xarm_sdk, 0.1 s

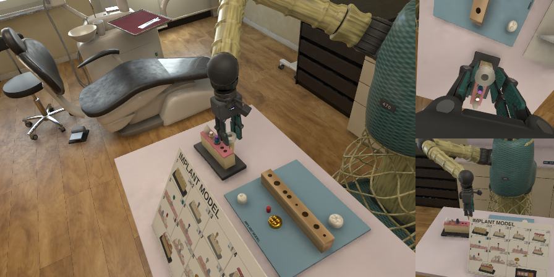R 722 -113 172, -1 0 -100, 99 13 0, 36. Base. Camera 982 545 794, -20 -72 -66, -92 37 -12
arm.set_servo_cartesian([722.1, -113.2, 171.9, -179.7, -0.3, 97.6])
arm.set_gripper_position(270)
base.move(0.0, 0.0, 0.0)

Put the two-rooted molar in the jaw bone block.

arm.set_servo_cartesian([733.7, -143.8, 170.7, -179.8, 0.3, 98.1])
arm.set_gripper_position(198)
